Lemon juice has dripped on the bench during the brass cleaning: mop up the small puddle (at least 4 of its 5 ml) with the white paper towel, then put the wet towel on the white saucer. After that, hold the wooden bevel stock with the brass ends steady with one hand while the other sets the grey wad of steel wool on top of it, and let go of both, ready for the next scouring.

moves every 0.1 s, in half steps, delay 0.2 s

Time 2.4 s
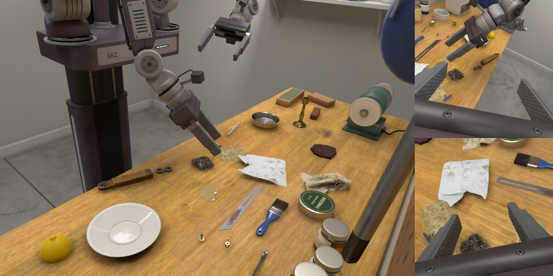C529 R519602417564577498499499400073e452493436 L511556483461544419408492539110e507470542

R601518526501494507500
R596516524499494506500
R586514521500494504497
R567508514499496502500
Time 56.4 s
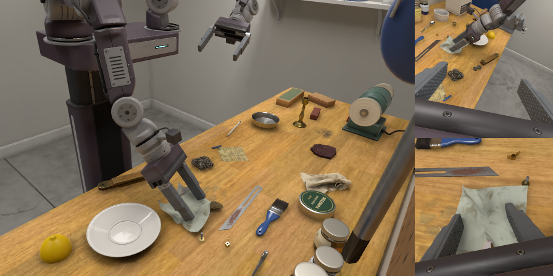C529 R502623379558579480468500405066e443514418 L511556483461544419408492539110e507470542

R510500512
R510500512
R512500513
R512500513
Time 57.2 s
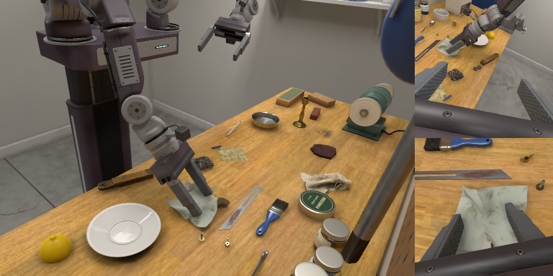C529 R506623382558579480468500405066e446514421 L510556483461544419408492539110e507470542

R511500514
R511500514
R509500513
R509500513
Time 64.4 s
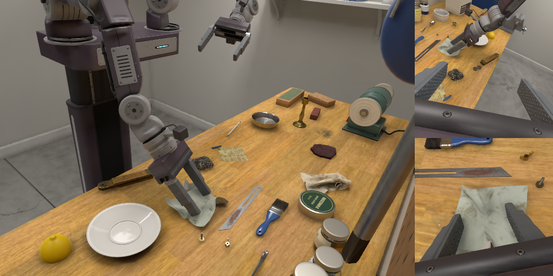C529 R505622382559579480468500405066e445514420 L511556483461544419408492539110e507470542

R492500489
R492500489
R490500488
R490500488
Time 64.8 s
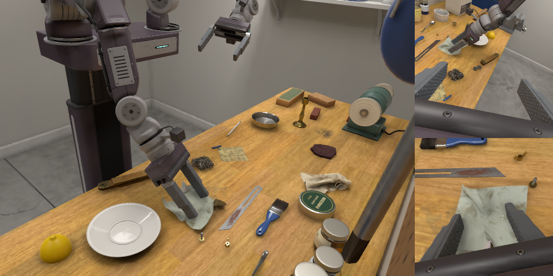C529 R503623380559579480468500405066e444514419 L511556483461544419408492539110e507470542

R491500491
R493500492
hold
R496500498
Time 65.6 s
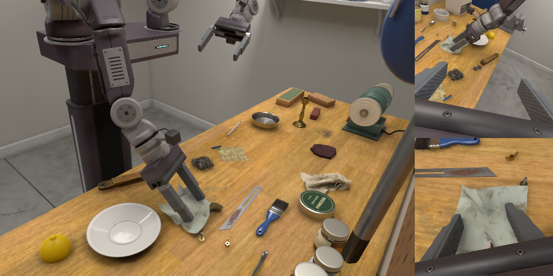C529 R501623377559579480468500405066e442515418 L511556483461544419408492539110e507470542

R509500509
R510500512
R512500513
R512500513
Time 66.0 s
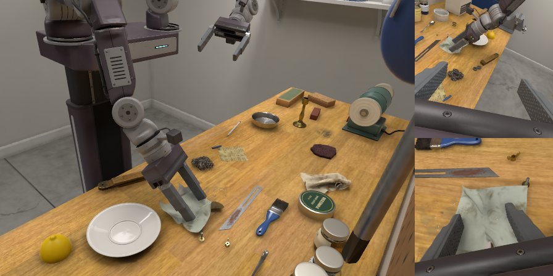C529 R502623378558579480468500405066e443514419 L510556482461544419408492539110e507470542

R512500513
R512500513
R511500514
R509500513
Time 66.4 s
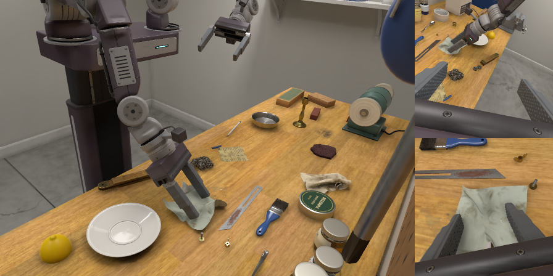C529 R504623380558579480468500405066e444514419 L511556483461544419408492539110e507470542

R510500512
R512500513
R511500514
R511500514
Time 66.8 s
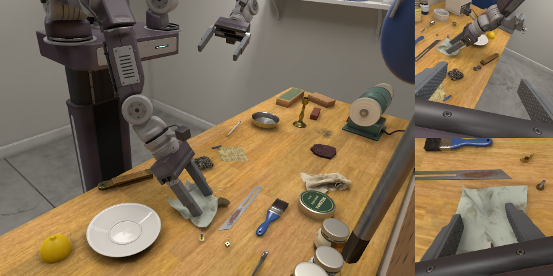C529 R507623382558579480468500405066e446514421 L510556483461544419408492539110e507470542

R509500513
R509500513
R508500515
R508500515
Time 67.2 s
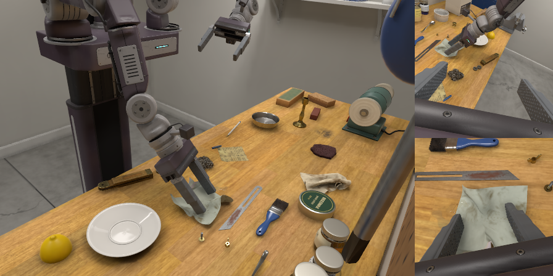C529 R508622384558579480468500405066e447514422 L510556483461544419408492539110e507470542

R508500515
R508500515
R508500515
R508502515
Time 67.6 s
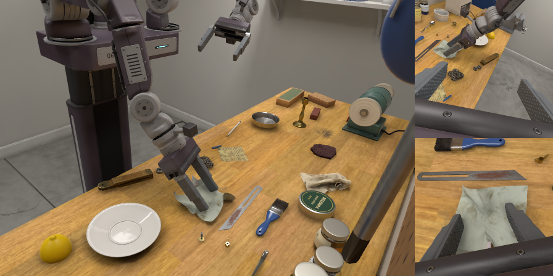C529 R510622387558579480468500405066e449513424 L511556483461544419408492539110e507470542

R508502515
R508502515
R508502515
R508502515
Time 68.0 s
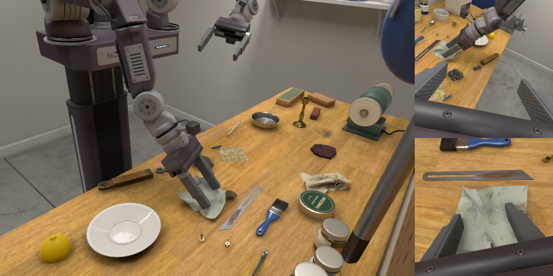C529 R511622389558579480468500405066e450513425 L510556483461544419408492539110e507470542

R506502514
R504502513
R504502511
hold
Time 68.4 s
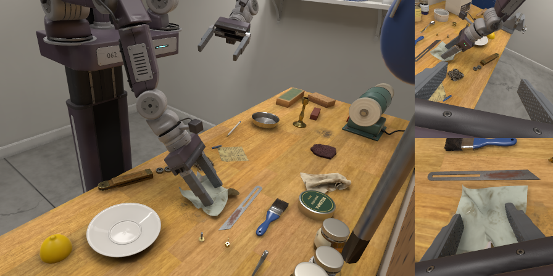C529 R513622391558579480468500405066e451513426 L510556483461544419408492539110e507470542

hold
R500502504500500500490
R500502504500500500490
R500502504500500500490
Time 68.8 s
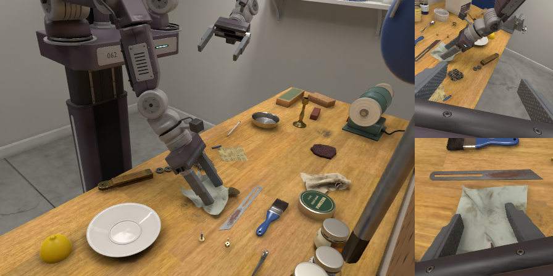C529 R513622392559579480468500405066e451513426 L510556483461544419408492539110e507470542

R501502503500500500490
R499502502500500500490
R499502502500500500490
R499502502500500500490
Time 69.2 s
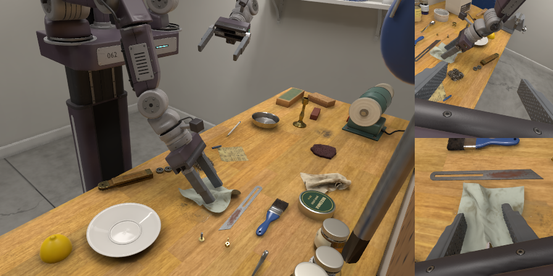C529 R513622392559579480468500405051e451513426 L511556483461544419408492539110e507470542

R499502502500500500490
R499502502500500500490
R499502502500500500490
R500502500499500502490
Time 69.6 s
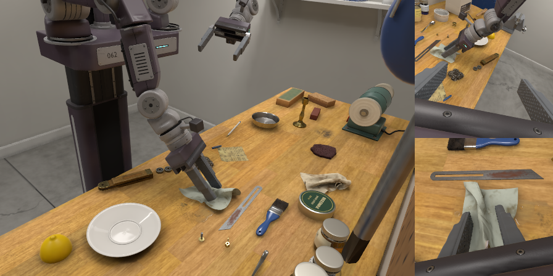C529 R513622392559578480468500405027e451513426 L511556483461544419408492539110e507470542

R500502500499500502490
R500502500500500500491
R500502500500500500491
R497502501502500501495
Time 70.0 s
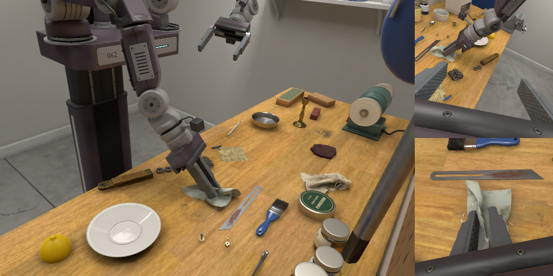C529 R513623392558579480468499405008e452513427 L511556483461544419408492539110e507470542

hold
hold
R499502502500500500500
hold
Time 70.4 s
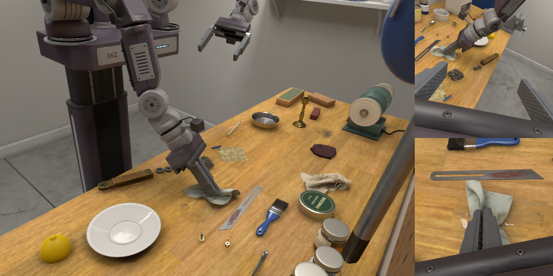C529 R513623392558579480468500405002e452513427 L511556483461544419408492539110e507470542

hold
R497490501
R496476498500502500500
R497454496500504500500
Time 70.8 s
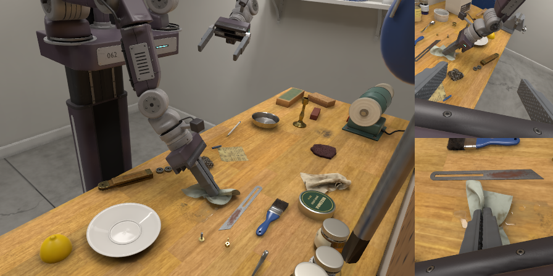C529 R513622392558579480468500405002e452513427 L511556483461544419408492539110e507470542

R492438498502504501500
R485428495501506503500
R476430486501508503500
R459444470501508503500
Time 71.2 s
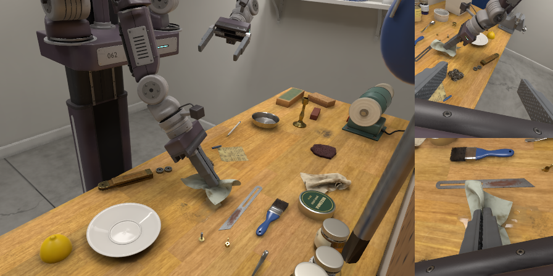C529 R512610391557579478465500407002e449501428 L511556483461544419408492539110e507470542

R442462455502508501500
R425482444502510501500
R417494438501510503500
R414500436501508503500
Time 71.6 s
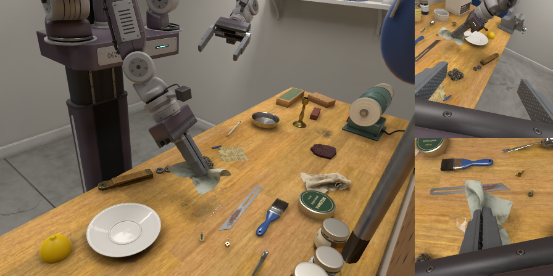C529 R502602384555580476460500409002e444494427 L511556483461544419408492539110e507470542

R414500434501508503500
R414502436501510503500
R415502437501510503500
R423508443501508503500
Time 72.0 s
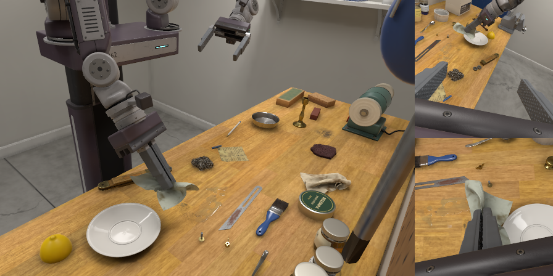C529 R482602368551581473453501412002e430494418 L510556483461544419408492539110e507470542

R435512451500508504500
R453510465
R472508479499504502500
R488504492
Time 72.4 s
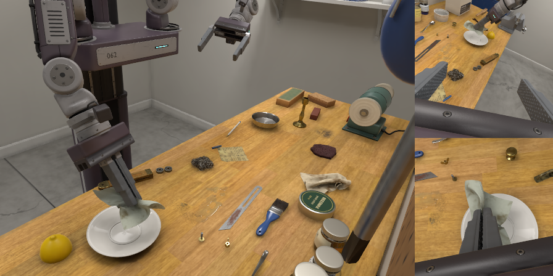C529 R468604358548583471449500414002e423497413 L510556482461544419408492539110e507470542

hold
hold
hold
R508498506499498497500
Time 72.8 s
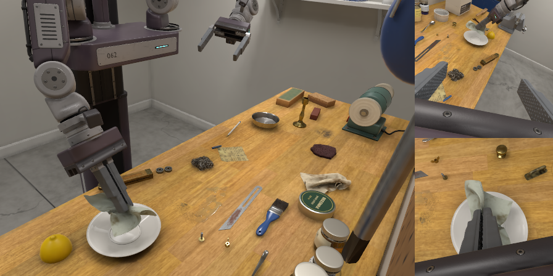C529 R467605356548583471448500415002e422498412 L510556482461544419408492539110e507470542

R523498512498496495500
R545500523496492491500
R567500532495490488500
R583500540494486486500
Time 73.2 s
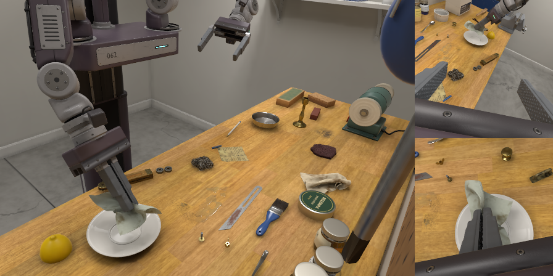C529 R470605358551581471450500414002e423498413 L510556482461544419408492539110e507470542

R595498543493484483500
R598498545491484482500
R598502545492482480500
R591516542494482481500
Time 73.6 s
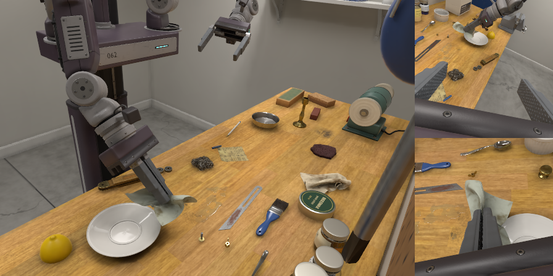C529 R489606366561574473459501409002e430501414 L511556482461544419408492539110e507470542

R579532538494482481500
R555546528495486484500
R532554516495490488500
R512548508
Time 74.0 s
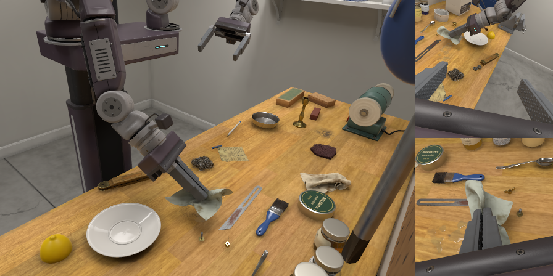C529 R508612374574564479472501404002e440514416 L511556483461544419408492539110e507470542

R501538503
R497526501
R497516501
R499506502
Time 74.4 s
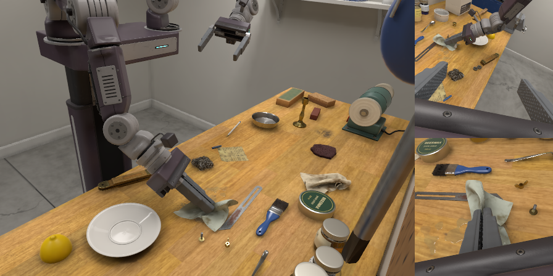C529 R510621375576561480474500403002e440524416 L510556483461544419408492539110e507470542

hold
hold
hold
R500500504
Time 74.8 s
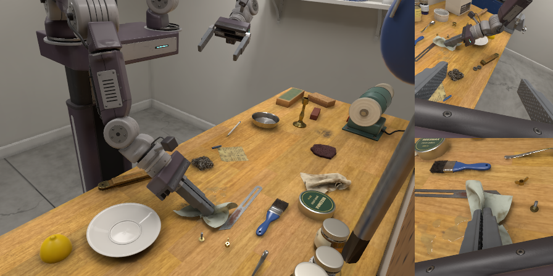C529 R510622375576561479474500404002e440525416 L511556483461544419408492539110e507470542

R503500508
R506500510
R506500510
R505500512
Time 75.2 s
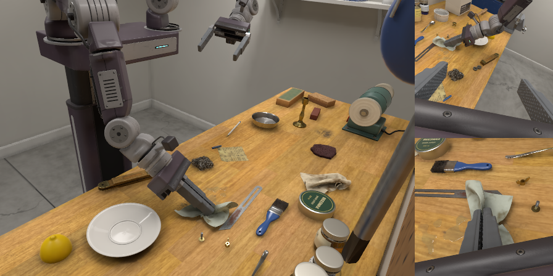C529 R511622376576561479474500404002e441525416 L510556483461544419408492539110e507470542

R507500513
R508500511
R506500510
R506500510
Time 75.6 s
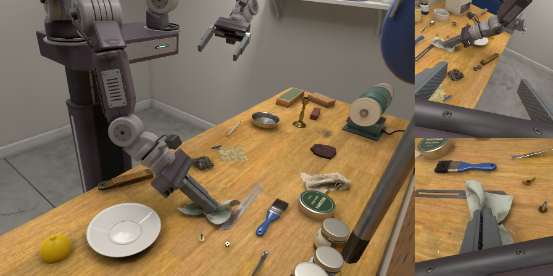C529 R512622378576561479474500404002e442524417 L510556483461544419408492539110e507470542

R508500511
R507500513
R505500512
R506500510
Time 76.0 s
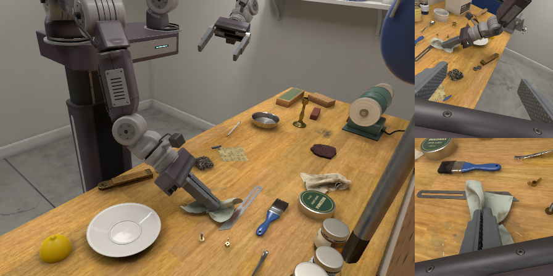C529 R514622380576561479474500404002e444524418 L510556483461544419408492539110e507470542

R506500510
R508500511
R507500513
R505500512
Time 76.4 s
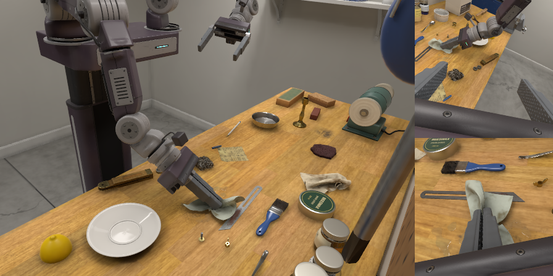C529 R515622381576561479474500404002e445524419 L510556483461544419408492539110e507470542

R505500512
R505500512
R505500512
R505500512
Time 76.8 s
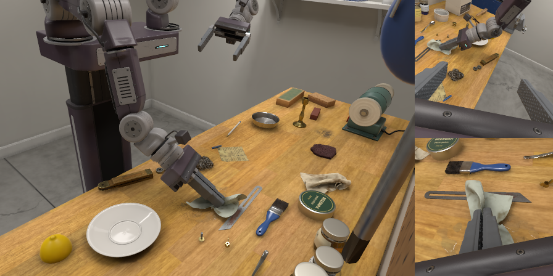C529 R517622383576561479474500404002e446524420 L510556483461544419408492539110e507470542

R504500513
R504500513
R504500513
R503500513
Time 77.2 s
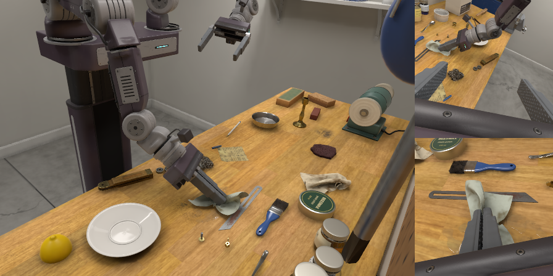C529 R518622386576561479474500404002e447523421 L511556483461544419408492539110e507470542

R503500513
R503500513
R503500513
R503500513
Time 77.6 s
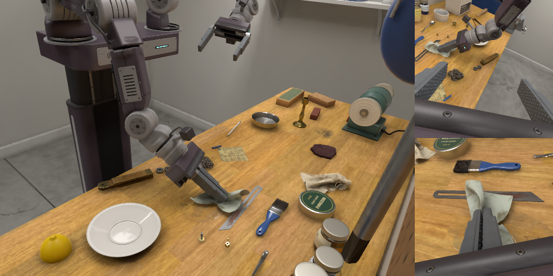C529 R519622388576561479474500404002e448523422 L511556483461544419408492539110e507470542

R502500514
R500500513
R500500513
R502500514
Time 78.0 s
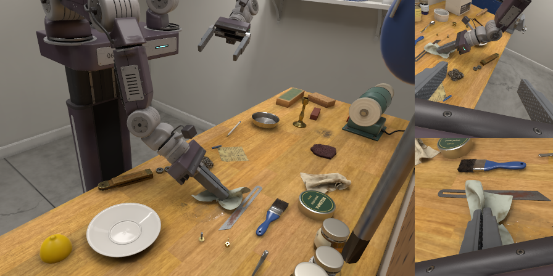C529 R520622390576561479474500404002e449522423 L511556483461544419408492539110e507470542

R503500513
R501500512
R500500513
R500500513
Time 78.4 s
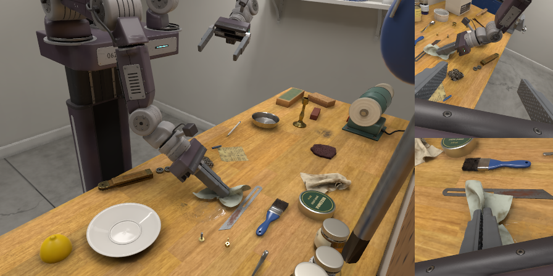C529 R520622392576561479474500404002e451522424 L511556483461544419408492539110e507470542

R500500513
R500500513
R497500514
R497500514
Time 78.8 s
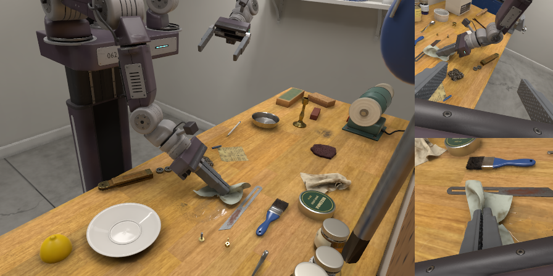C529 R520622395576561479474500404002e452521425 L511556483461544419408492539110e507470542

R498500513
R496500512
R497500510
R498500508
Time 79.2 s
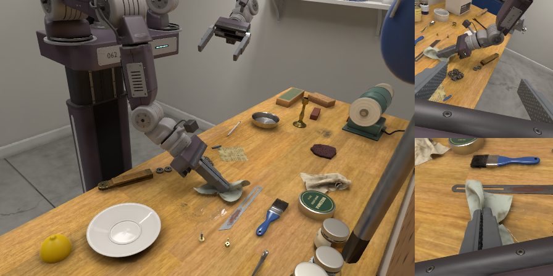C529 R520622397576561479474500404002e452520426 L511556483461544419408492539110e507470542

hold
hold
hold
R494500499
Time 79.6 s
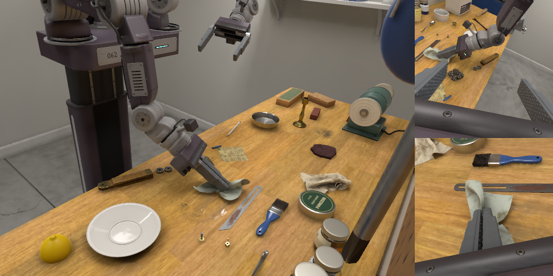C529 R520622398576561479474500404002e453520427 L511556483461544419408492539110e507470542

R489500499
R487500498
R487500495
R486500493
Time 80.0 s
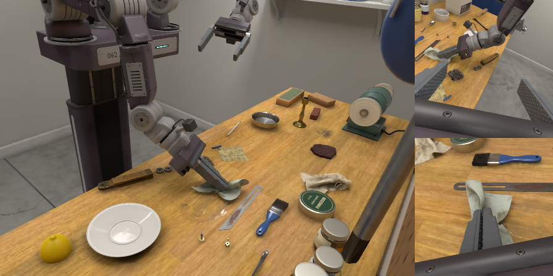C529 R519622398576561479474500403002e452520426 L511556483461544419408492539110e507470542

R487500491
R487500491
R489500490
R490500488
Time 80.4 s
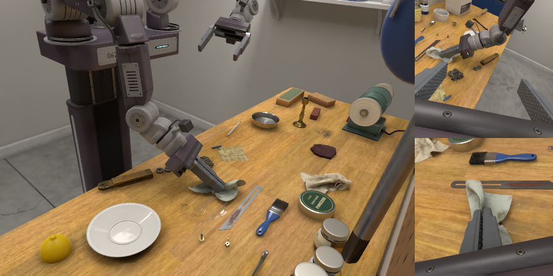C529 R517622397576561479474500403002e451520425 L511556483461544419408492539110e507470542

R491500487
R491500487
R493500487
R494500486
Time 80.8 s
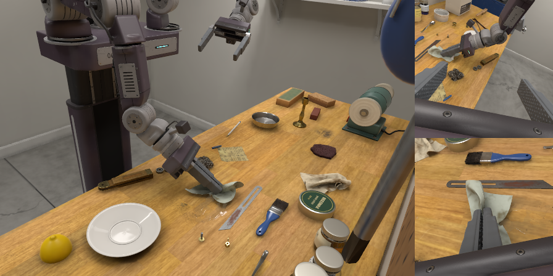C529 R516622394576561480474500403002e449520423 L511556483461544419408492539110e507470542

R496500487
R496500487
R494500486
R494500486
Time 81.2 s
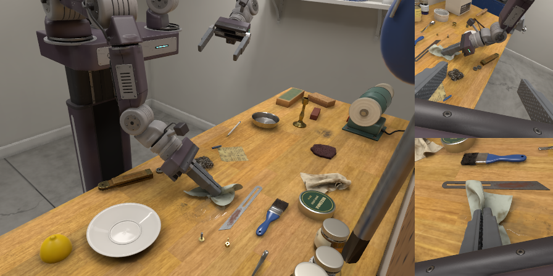C529 R515622392576561480474500403002e448520422 L511556483461544419408492539110e507470542

R496500487
R494500486
R494500486
R494500486
